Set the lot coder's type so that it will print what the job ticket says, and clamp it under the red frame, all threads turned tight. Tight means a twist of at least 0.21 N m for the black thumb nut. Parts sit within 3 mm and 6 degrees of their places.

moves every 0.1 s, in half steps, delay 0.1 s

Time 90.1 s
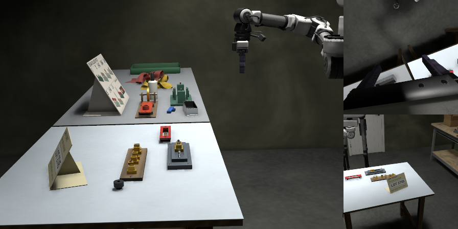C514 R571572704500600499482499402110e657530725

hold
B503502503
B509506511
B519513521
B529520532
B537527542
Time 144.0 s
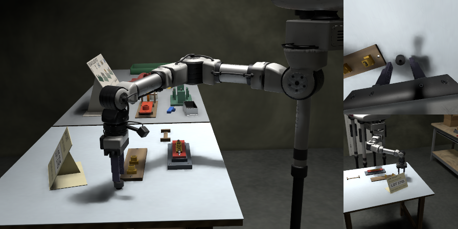C514 R455621531501600499489499401046e512554601

R501502502500502500500
R500506503500504500500
R498514501
R500520500
R500524500
R500522500e500520503
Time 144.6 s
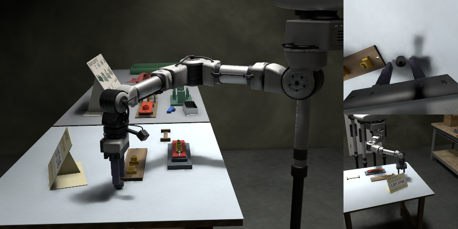C514 R455625531501600500487500401046e512556601

R500516500
R500508500
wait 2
R500500500500500500460
R500500500500500500460
R500500500500500500460
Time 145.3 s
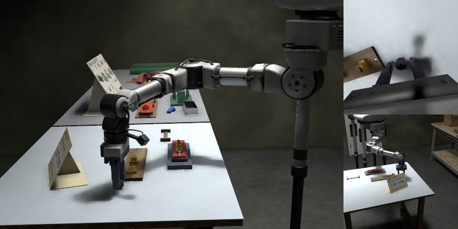C514 R455627531501600499487499401046e512558601

hold
R500500500500500500460
R500500500500500500472
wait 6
R500492500
R500482500
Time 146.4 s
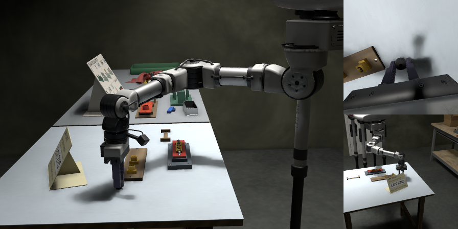C514 R455627531501600499487499401028e512558601

R500462500
R501444502
R508434507500496500500
R519432516500492500500
R539434536500482500500
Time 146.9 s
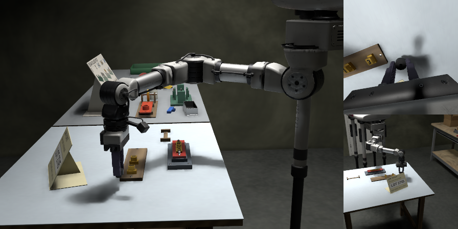C514 R456615532500600499489499401028e514551603

R556440556500470500500
R568458569502464499500
R574478574502462499500
R577494575500460497500
R576500576500460497500
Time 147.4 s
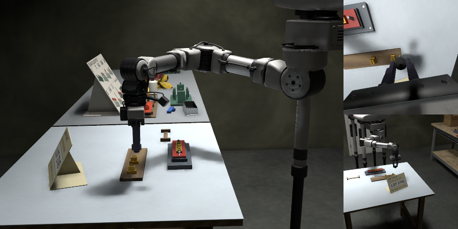C514 R472603548499600500517500402028e529546622

R574502574502460499500
R576502576502460499500
R577502575502460499500
R574502570500462497500
R561504559500468497500
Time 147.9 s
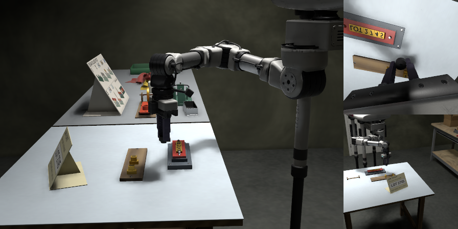C514 R492603568499600500551500414028e551547639

R546506546502476499500
R525510527502486499500
R510512510
hold
hold
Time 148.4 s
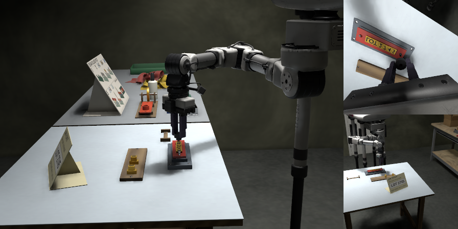C514 R500605576500600500563500423028e559549643

R500500500
hold
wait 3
R500504500
R500508500
R500518500
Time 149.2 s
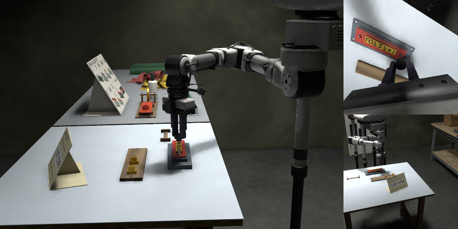C514 R500606576501600500563500423028e559549643

R498526501
R498530501
R500528500
R500522500
R500512500
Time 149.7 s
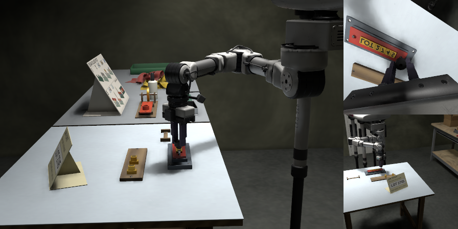C514 R500613576501600500563500423028e559553643

R500508500
R500508500
R500508500
R500508500
hold
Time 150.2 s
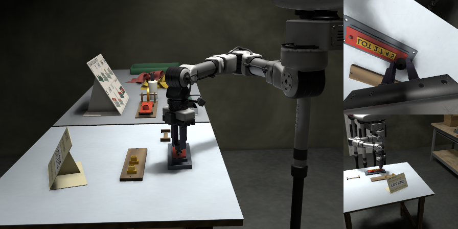C514 R500615576501600500563500423028e559554643

hold
hold
R500504500
R500508500
R500510500
R500508500500502500500
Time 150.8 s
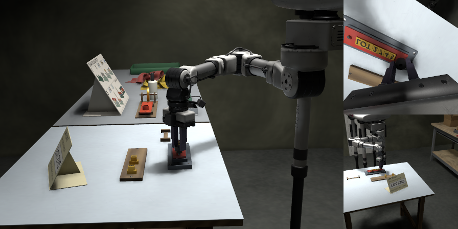C514 R500616576500600500563500423028e559554643

R500504500498520501500e504512502
R500504500498542501500
R500502500500574500500
R500502500500600500500
R500504500498614501500
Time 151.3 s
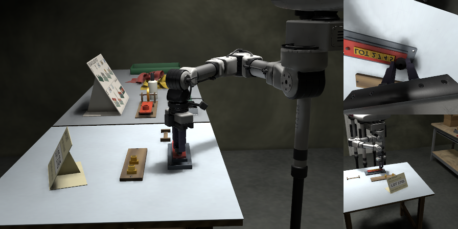C514 R500617576500600500529500404027e559555643

R501504502498616501500
R501502502497616500500e503506500
R501502502499616498500
R501502502499616498500
R503502500498616501500
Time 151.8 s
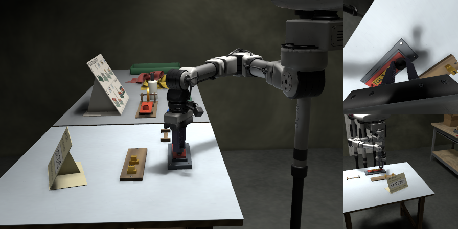C514 R500617576500600500432500427027e560555643

R503502500500616500500
R503502500500616500500
R503502500498616501500e503506500
R503502500498616501500
R503502500498616501500
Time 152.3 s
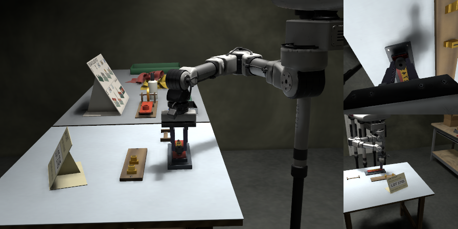C514 R500617576500600500403500522027e560555643

R502502499500616500500
R502502499500616500500
R502502499499616498500
R502502499499616498500e501500502
R502502499498616501500
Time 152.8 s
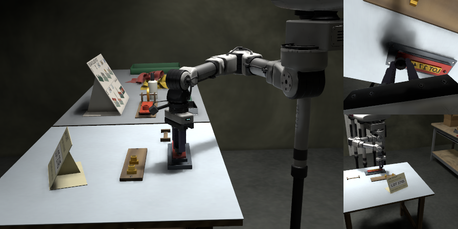C514 R500617576500600500471500596027e559553643

R502502499498616501500
R502502499498616501500e500504500
R502502499497616500500
R500502500498616501500
R500502500498616501500
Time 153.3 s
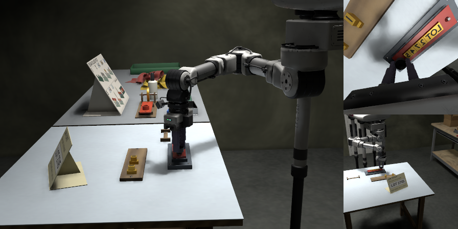C514 R500617576500600500568499573027e559553643

R500502500498616501500
R500502500498616501500
R500502500498610501500
R500502500500588503500
R500502500500562503500
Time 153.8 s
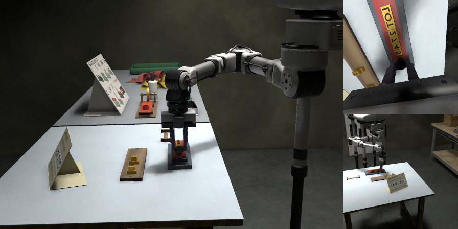C514 R500617576501600500598499481027e559551643

R500502500500532503500
hold
hold
R500502500500500500510
R500502500500500500509
hold
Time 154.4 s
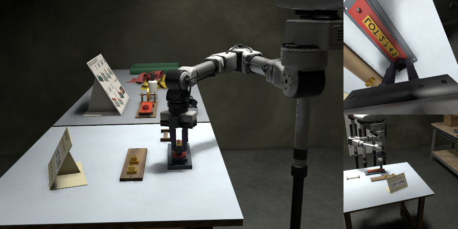C514 R500617576501600500592499461027e559551643

hold
hold
hold
R500500500500496500500
R500500500500478500500e500508500
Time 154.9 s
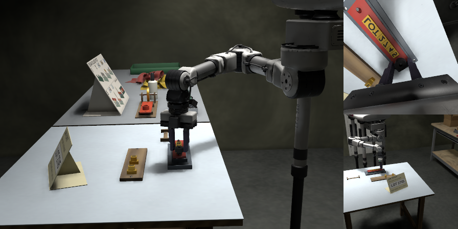C514 R500617576501600500592499462036e559551643

R500500500501454502500
R500500500501420502500
R500500500500394500500
R500500500502382499500
R500500500502378499500e497508500
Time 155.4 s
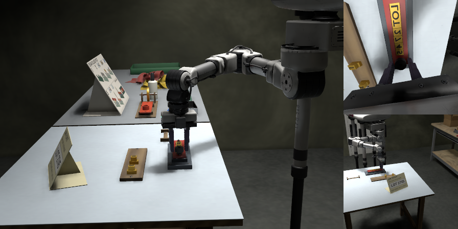C514 R500617576500600500594500534036e559552643

R500500500500378500500
R500500500500378500500
R500502500500378500500
R502500499500378500500
R500500500500380500500e500510500
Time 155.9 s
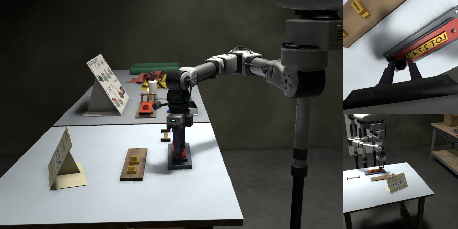C514 R500618575500600499511501599036e559553643

R500500500501380502500
R500500500501378502500
R502500499500378500500
R500500500502378499500e501502502
R500500500502378499500
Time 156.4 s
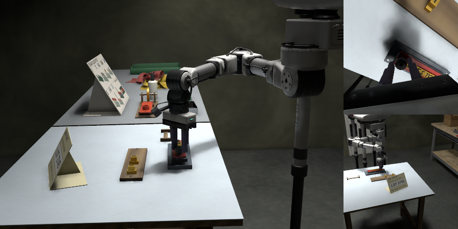C514 R500618576500600500417500555036e560554643

R500500500500378500500
R500498500500380500500
R500500500500380500500e500506500
R500500500500378500500
R498500501500378500500
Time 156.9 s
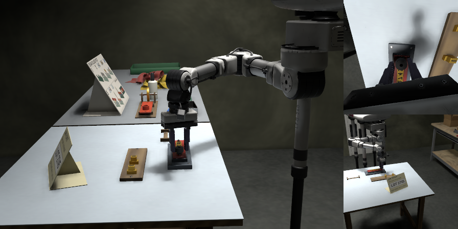C514 R500617575500600499413500451036e560555644

R498500501503378500500
R500500500503378500500e496504498
R500500500500384500500
R500500500500406500500
R500500500500434500464
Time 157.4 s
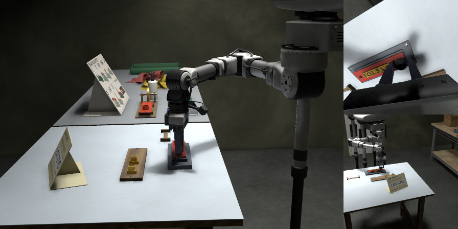C514 R500617576500600499497499400036e560555644

R500500500502464499500
hold
hold
R500500500500504500500
R500500500500522500500
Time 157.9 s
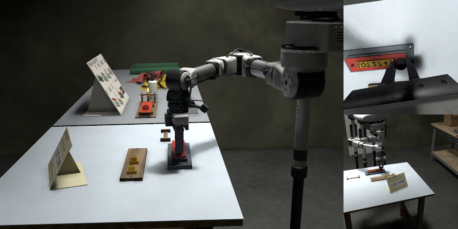C514 R500617576500600500512499401029e560555643

R500500500500548500500
R500500500500580500500
R500500500500606500500e501502502
R500500500500618500500
R501500502498622501500
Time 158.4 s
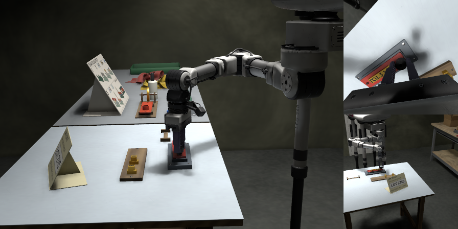C514 R500617576500600500441500419029e559555643

R501500502498622501500
R501500502500622500500e500504500
R500500500498622501500
R500500500498622501500
R503500500498622501500
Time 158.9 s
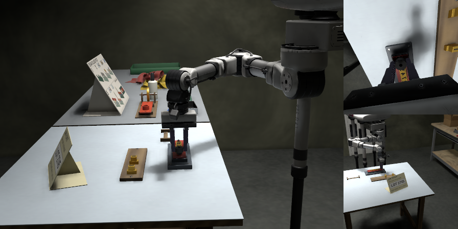C514 R500617576500600500401500516029e559555643

R503500500500622500500
R503500500500622500500
R502502499500620500500
R502502499500620500500e501500502
R502502499500622500500
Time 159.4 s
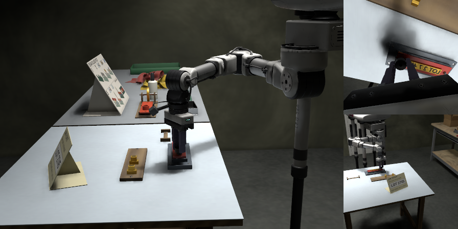C514 R500618576500600500469500595029e559554643

R502500499500622500500
R502500499498622501500e500504500
R502500499498622501500
R502500499498622501500
R502500499498622501500
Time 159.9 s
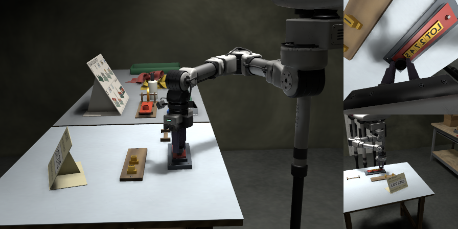C514 R500618576500600500571500570029e559554643

R502500499498622501500
R500500500498622501500
R500500500498616501500
R500500500498594501500
R500500500498566501500
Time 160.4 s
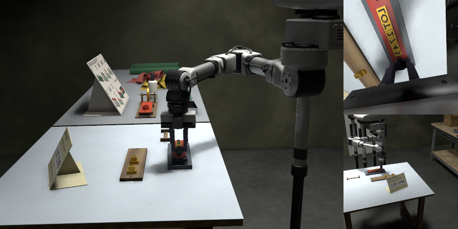C514 R500618576501600500597499476029e559552643

R500500500498536501500
hold
hold
hold
R500500500501500502510
R500500500501500502507
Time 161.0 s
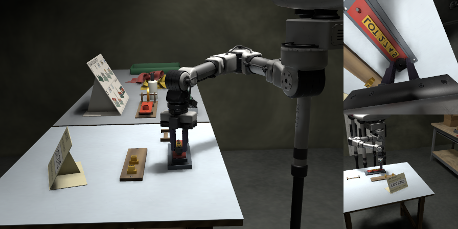C514 R500618576501600500592499461029e559552643

hold
hold
hold
hold
R500500500500488500500
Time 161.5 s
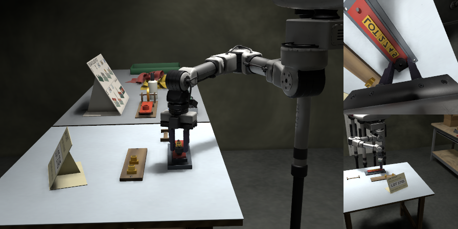C514 R500618576500600500592500461036e559552643

R500500500500468500500
R500500500500438500500
R500500500500406500500e499510498
R499500498500386500500
R499500498500380500500
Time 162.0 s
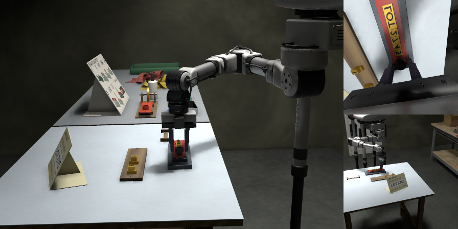C514 R500618576500600500597500523036e559553643

R500500500500378500500
R503500500502378499500
R500500500502378499500e497506500
R500500500500378500500
R500502500500378500500
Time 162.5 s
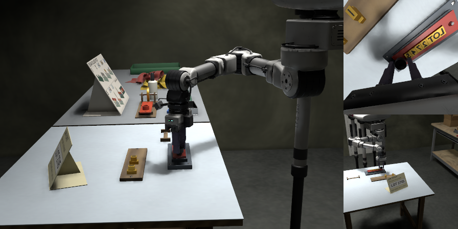C514 R500618575500600500523500597036e559554643

R502502499501380502500
R502500499500380500500e504504502
R501498502500378500500
R498498501500378500500
R500498500500378500500
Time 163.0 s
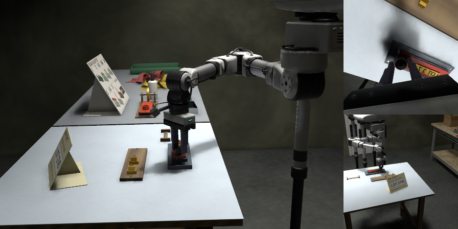C514 R500618576500600500424500565036e560554643

R500502500500378500500
R500502500500378500500
R500500500502380499500e498510501
R500500500502380499500
R500500500500378500500
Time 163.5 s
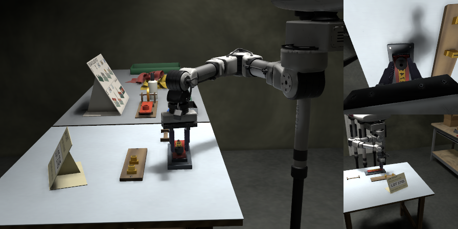C514 R500618576500600500408500461036e560555643

R500500500500378500500
R500500500501378502500
R500500500501378502500
R500500500500394500500
R500500500502420499500e496504498
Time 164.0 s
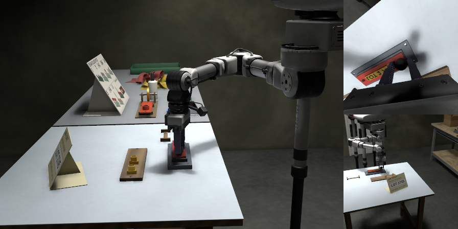C514 R500618576500600499489499401036e560555644

R498500501502450499464
R500500500500478500500
hold
R500500500
hold
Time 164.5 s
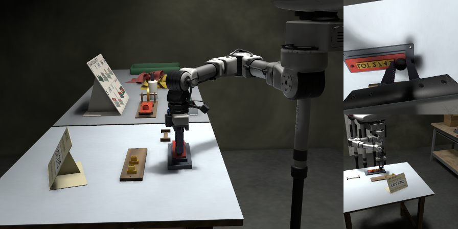C514 R500618576500600500512499401028e560556643

hold
R500500500500512500500
R500500500500532500500
R500500500500562500500
R500500500500594500500
R500500500500614500500
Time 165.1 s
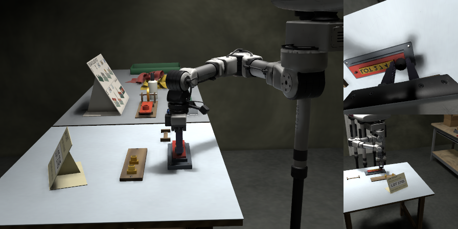C514 R500618576500600500480500402028e560555643

R500500500498620501500e504504502
R501500502498622501500
R501500502498622501500
R501500502498622501500
R501500502498622501500e504504502
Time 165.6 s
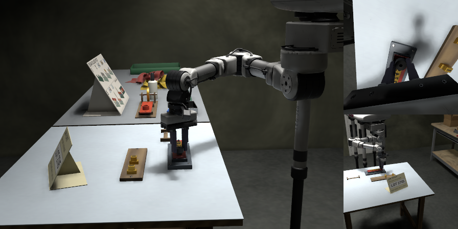C514 R500618575500600500404500473028e559554643

R501500502498622501500
R501500502498622501500
R501500502498622501500
R503500500500622500500e500498500
R503500500500622500500
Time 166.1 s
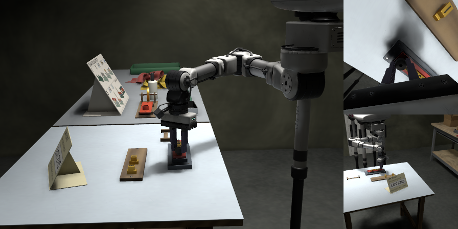C514 R500618575500600499432500573028e559554643

R503500500500620500500
R503500500500620500500
R503500500500622500500e501504502
R503500500500622500500
R502500499498622501500
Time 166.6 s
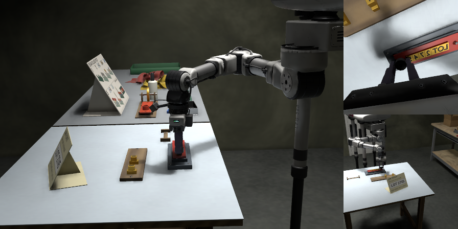C514 R500618576500600500535500594028e559554643

R502500499498622501500
R502500499497622500500
R502500499497622500500
R502500499498620501500
R502500499498606501500
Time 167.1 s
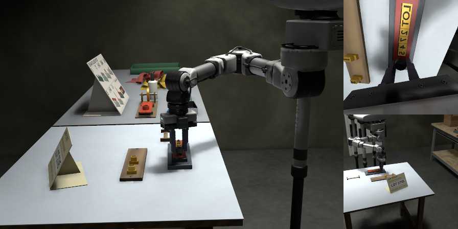C514 R500618576501600500599499511028e559552643

R502500499498582501500
R499500498498550501500e504506502
R499500498498522501500
hold
hold
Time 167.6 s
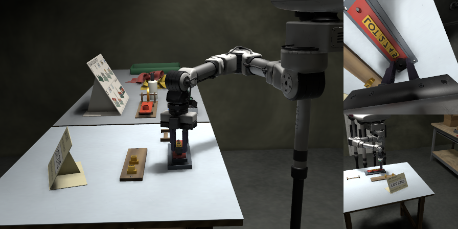C514 R500618576501600500592499460028e559553643

hold
R499500498498500501510
R499500498498500501508
hold
hold
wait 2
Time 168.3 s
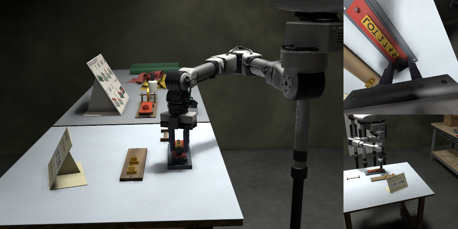C514 R500618576500600499592499460036e559553643

R501500502500496500500
R500500500500478500500
R500500500500452500500
R500500500501420502500
R500500500501394502500
R500500500502382499500
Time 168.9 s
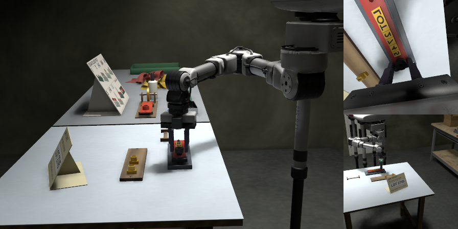C514 R500618576500600500600500502036e560553643

R500500500502380499500
R500500500500378500500e501508502
R502500499500378500500
R502500499500378500500
R500500500501378502500
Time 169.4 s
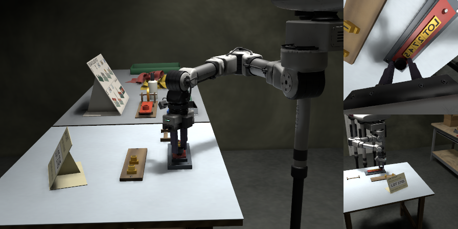C514 R500618576500600500544500590036e559554643

R500500500501378502500
R500500500500380500500e500508500
R500500500502380499500
R500500500502378499500
R500500500500378500500
